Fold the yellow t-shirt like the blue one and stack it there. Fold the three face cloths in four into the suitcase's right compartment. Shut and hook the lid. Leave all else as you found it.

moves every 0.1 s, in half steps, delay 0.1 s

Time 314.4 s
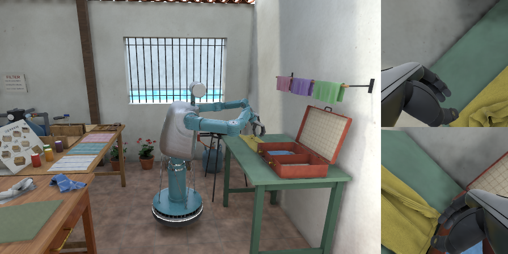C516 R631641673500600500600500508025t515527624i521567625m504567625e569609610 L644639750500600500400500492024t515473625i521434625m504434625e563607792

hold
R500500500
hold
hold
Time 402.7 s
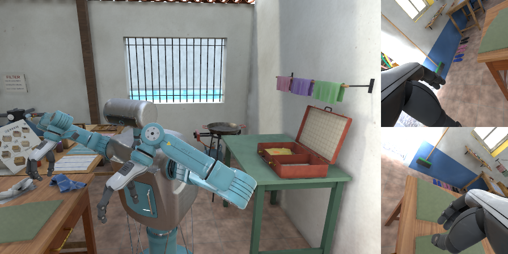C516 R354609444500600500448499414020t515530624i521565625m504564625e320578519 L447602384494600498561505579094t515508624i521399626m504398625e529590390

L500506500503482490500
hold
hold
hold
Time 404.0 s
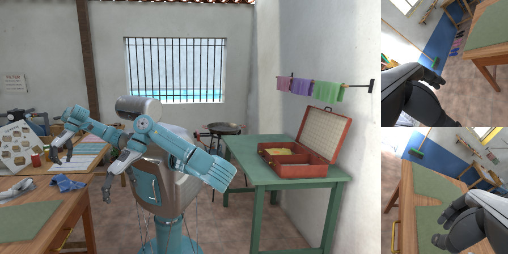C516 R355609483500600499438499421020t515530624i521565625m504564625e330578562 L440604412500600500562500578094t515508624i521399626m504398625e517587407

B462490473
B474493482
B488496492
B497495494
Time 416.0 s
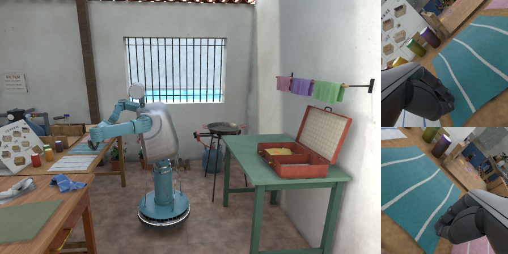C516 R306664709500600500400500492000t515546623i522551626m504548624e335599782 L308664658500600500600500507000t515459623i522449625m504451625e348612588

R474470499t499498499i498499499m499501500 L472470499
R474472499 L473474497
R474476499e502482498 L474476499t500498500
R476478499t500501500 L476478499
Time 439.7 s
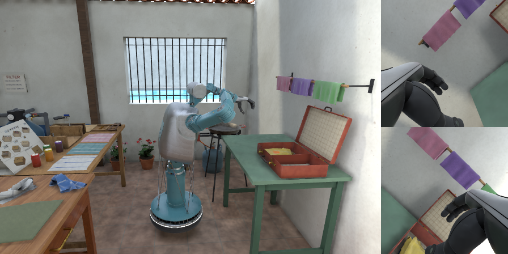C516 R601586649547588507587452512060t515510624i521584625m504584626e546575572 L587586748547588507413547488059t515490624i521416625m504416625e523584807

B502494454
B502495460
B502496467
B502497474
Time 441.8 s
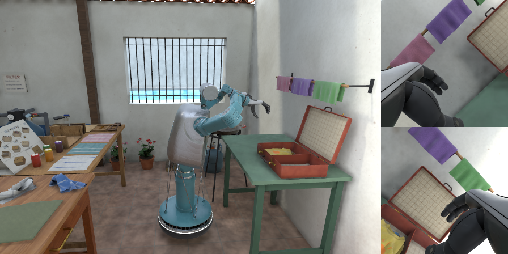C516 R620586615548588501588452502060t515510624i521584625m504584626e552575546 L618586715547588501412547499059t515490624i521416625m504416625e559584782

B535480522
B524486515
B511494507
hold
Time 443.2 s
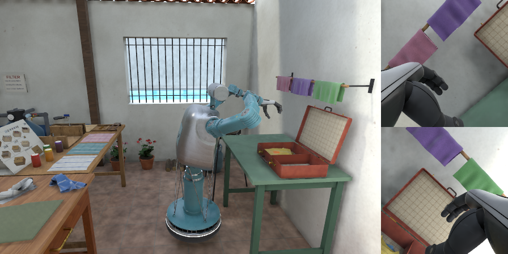C516 R637586616548588504587452507060t515510624i521584625m504584626e577575542 L631585715550586504414550493057t515489624i521417625m504416625e569584777

L572456465504500467500t500489500i500512500m500512500
L571456467502500468500t500490500i500511500m500511500
L572458465502500468500t500495498i500504499m500502499e534492464
L572458465504500467500t499500500i500502500m500501500e536496461
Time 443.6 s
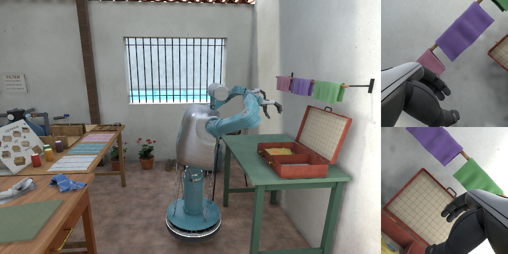C516 R637586616548588504587452507060t515510624i521584625m504584626e577575542 L646575707568573506428569494027t516474625i521432626m504432625e578583770

L570456465504500465500t499500500i500501500m500501500e536500461
L572458465502500466500t501490498i500508498m500505499
L572458465502500466500t500499500i500502500m500502500
L572458465504500467500t500497499i500502500m500501500
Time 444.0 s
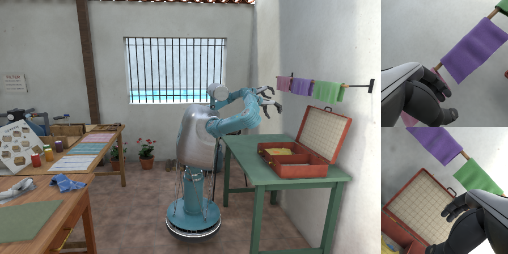C516 R637586616548588504588452507060t515510624i521584625m504584626e577575542 L662565699583555507446584495020t515470624i521437625m504434625e585582761

L575460469504500469500t501490497i499506498m500503499e531504454
L576470479502500480500t500501500i499500500m500500501
L575480489t500496500i500502500m500502500
L578484494t499507503i501494502m500499501
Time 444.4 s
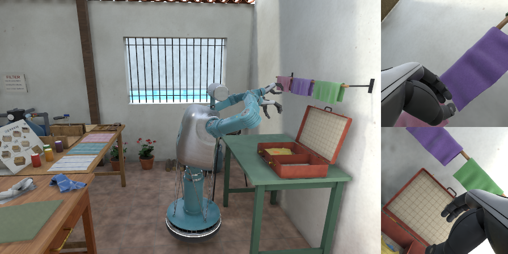C516 R637586616548588504588452507060t515510624i521584625m504584626e577575542 L678556693592537509463593497009t516464622i520441624m504437624e592583750

L572486495
L546492496t500505501e510498470
Lt500502500i500499500e503496490
hold
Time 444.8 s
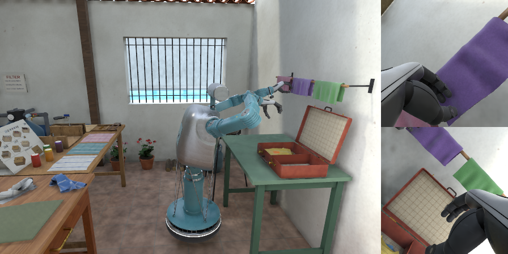C516 R637586616548588504588452507060t515510624i521584625m504584626e577575542 L692554691593537508463593497019t515470625i521436625m504436625e596583741

L498500502
L502502502
L506502501
L508502501
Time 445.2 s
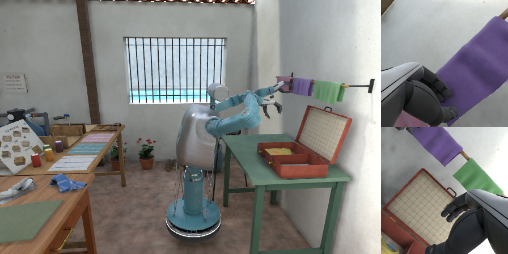C516 R637586616548588504587452507060t515510624i521584625m504584626e577575542 L692554691593536508464593497019t515470624i521436625m504436625e595583741

L510502501
L512500503
L512500503
L510502503
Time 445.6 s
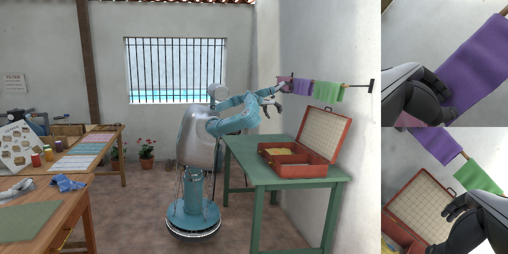C516 R637586616548588504588452507060t515510624i521584625m504584626e577575542 L694554691593536508464593497019t515470624i521436625m504436625e596583740

L510502503
L512502503
L512500503
L510500503
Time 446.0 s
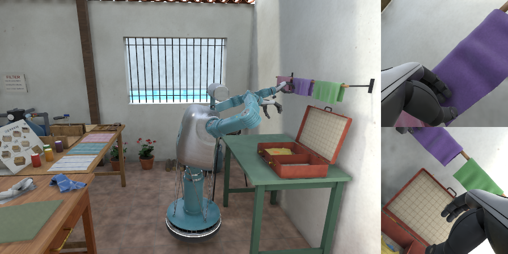C516 R637586616548588504588452507060t515510624i521584625m504584626e577575542 L697554692593537508464593497019t515470624i521436625m504436625e597584739

L510502503
L512502503
L512502503
L510502503
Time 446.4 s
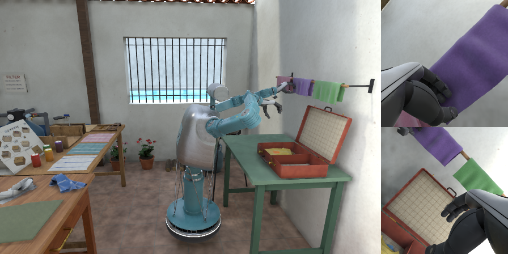C516 R637586616548588504587452507060t515510624i521584625m504584626e577575542 L699555692593536508464593497019t515470624i521436625m504436625e597584738

hold
L502500500
hold
hold
hold
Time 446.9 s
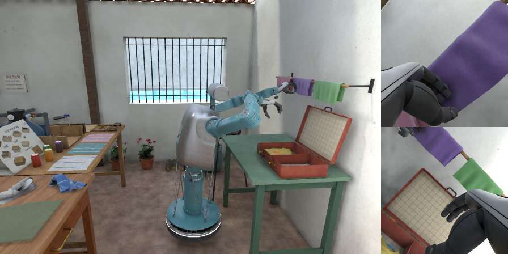C516 R637586616548588504587452507060t515510624i521584625m504584626e577575542 L701555693593536508464593497019t515470624i521436625m504436625e597585737

hold
L468508506498500514500t500505500i500495500m500495500e485486528
L435518512495500529500t500511500i500490500m500490500e476476549
L420520518496500537500t500515500i500485500m500486500e469472556
L421524516497500539500t500514500i500487500m500487500e469474544
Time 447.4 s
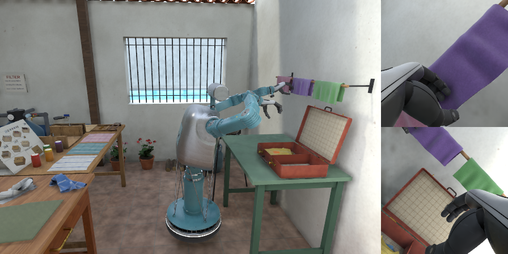C516 R637586616548588504587452507060t515510624i521584625m504584626e577575542 L692558694587548507452588495034t515478625i521429625m504428625e595582742

L421522514497500541500e468472538
L419520514497500541500t500504500e470472532
L421524514497500541500
L423524513495500539500
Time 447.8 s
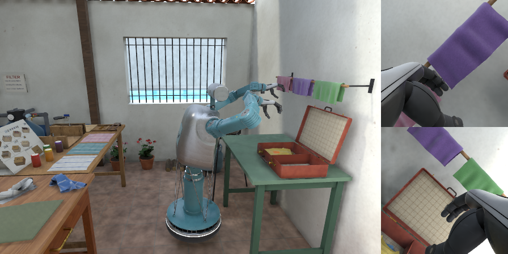C516 R637586616548588504588452507060t515510624i521584625m504584626e577575542 L675564698570571506430571494055t515489625i521418625m504418625e589577751

L423524513495500539500
L429522515496500537500
L455512510499500524500
L484504504499500510500
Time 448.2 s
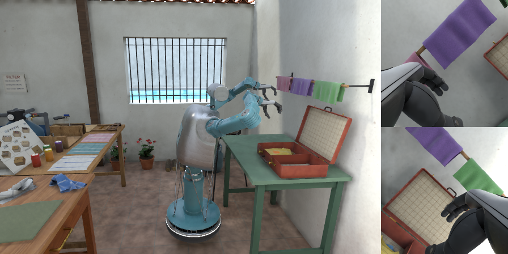C516 R637586616548588504587452507060t515510624i521584625m504584626e577575542 L658569701550586504414550493056t515489625i521418625m504418625e585574755

hold
hold
hold
hold
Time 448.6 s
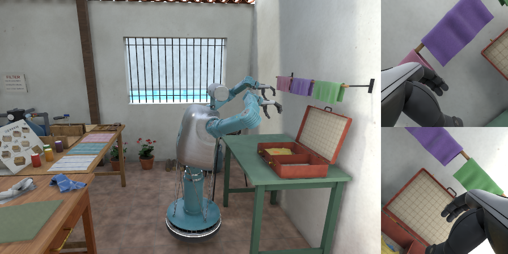C516 R637586616548588504588452507060t515510624i521584625m504584626e577575542 L658569701548587504413548493056t515489625i521418625m504418625e584574756

hold
R500496500e502500500 L500496500e500496500
R498486500e508500501 L498486498e503498496
R496476500e510496503 L496474499e505494493
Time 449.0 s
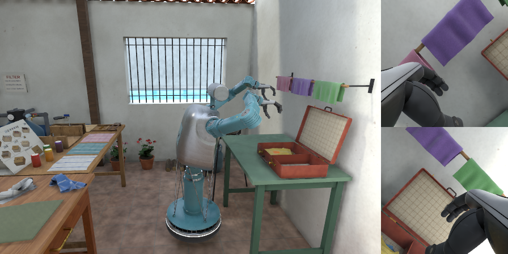C516 R637586616548588504587452507060t515510624i521584625m504584626e577575542 L658568701548587504413548493056t515489625i521418625m504418625e584574756

R496468500e508488503 L496468500e503488492
R498458498500500498500e504480503 L498460500e501478490
R498450498e503472506 L498452500500500498500e498472486
R500444500e501468508 L498444500e498464484
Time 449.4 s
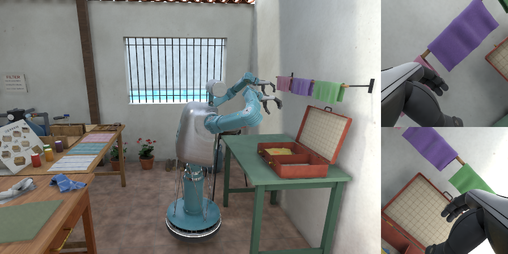C516 R636577616548587504587451507060t515510624i521584625m504584626e579573543 L657560701549587504413549493056t515489625i521418625m504418625e585571753

R500452502e501470508 L500450500e496468484
R500462500e501474506 L502462500e496472486
R500460498e499470504 L500460500e495468489
R500454500e497466504 L498454500e493464489
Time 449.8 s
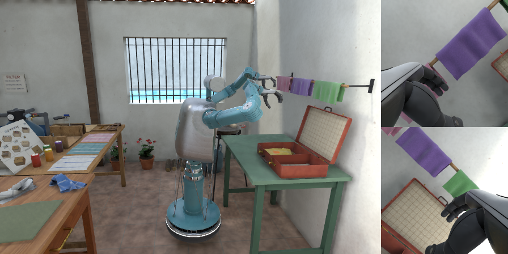C516 R636568616548588504587452508060t515510624i521584625m504584626e579566545 L657550701549587504413549493056t515489625i521418625m504418625e584564750

R498458502e497468506 L498458500e495466491
R500466502e497472504 L502468500e495470493
R502466500e497474504 L502466500e497470492
R500462498e497472504 L500462500e495470491
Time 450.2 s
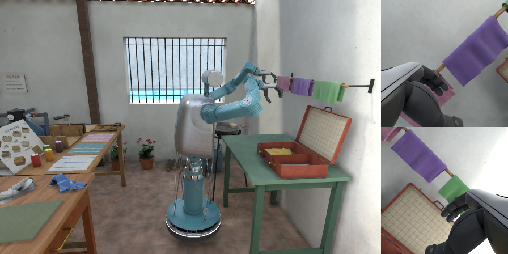C516 R636559616548588504587452508060t515510624i521584625m504584626e579560546 L657542701549587504413549493056t515489625i521418625m504418625e582557748

R500464500e496472502 L500464500e497470490
R500462500e499470504 L502462500e495468491
R502458500e497466504 L500458500e495462489
R500460500e497466504 L500460500e493464491
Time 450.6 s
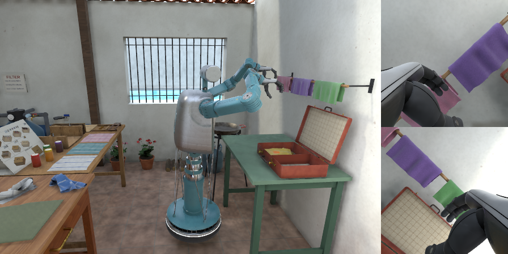C516 R636551616548587504587451508060t515510624i521584625m504584626e578554547 L657533701549587504413549493056t515489625i521418625m504418625e581550746

R500462500e499470504 L500462500e495466491
R502460500e499468504 L502462500e495466491
R502456500e499464506 L502456500e495462489
R500454500e499464506 L500454502e496458486
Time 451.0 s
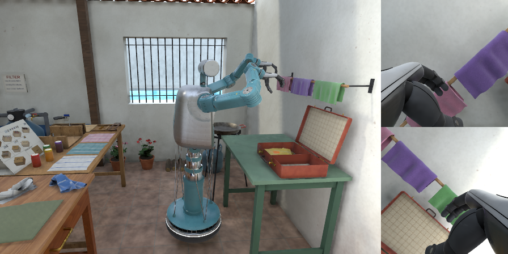C516 R636542616548587504587452507060t515510624i521584625m504584626e578547548 L657525701549587504413549493056t515489625i521418625m504418625e580543744

R500454502e499464508 L500454500e496458486
R502462500e499470506 L502462500e497464490
R502462500e501470508 L502462502e499468488
R502458500e501470508 L502458502500500500500e498464486
